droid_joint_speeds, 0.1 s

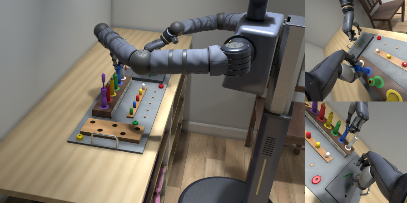R joints 66 52 -75 116 -133 56 -139, 540 -137 103, 11 6 -99, 87 47 13, 12, tips 18 27 106, 17 66 108, 7 43 74, -10 40 66, -21 40 59. L joints 81 18 -75 56 107 -76 -66, 627 42 141, 4 0 -100, 15 99 1, 16, tips 15 -32 124, 25 -62 126, 6 -63 125, -10 -43 56, -22 -42 51. Torso joints 682. Base. Camera -101 1437 854, 31 -81 -50, -92 -39 5

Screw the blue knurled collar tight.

[0.01, -0.02, 0.00, 0.02, -0.02, 0.04, 0.03, 0.87, 0.000, 0.000, 0.000, 0.000, 0.000, 0.000, 0.000, 0.000, 0.000, 0.000, 0.000, 0.000, 0.000, 0.000, 0.000, 0.02, -0.14, 0.04, -0.30, 0.02, -0.30, -0.52, 0.99, 0.000, 0.000, 0.000, 0.000, 0.000, 0.000, 0.000, 0.000, 0.000, 0.000, 0.000, 0.000, 0.000, 0.000, 0.000, 0.000, 0.000, 0.000, 0.00]
